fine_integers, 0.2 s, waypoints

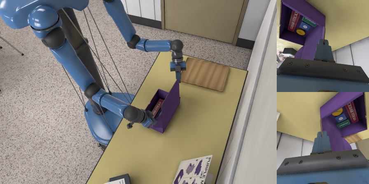R 613 -160 954, 24 46 -85, -91 41 -4, 2. L 585 166 953, 31 -41 -86, 84 55 4, 2. Base. Camera 1037 -682 2189, -41 42 -81, 81 57 -11
61336,-15979,95353,-14472,22106,3591,202,58497,16636,95301,12611,23061,-3017,202,0,0,0

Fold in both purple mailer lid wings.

59960,-15467,95092,-12104,22900,2858,32,57231,15923,95089,10227,23666,-2211,0,-10,8,1
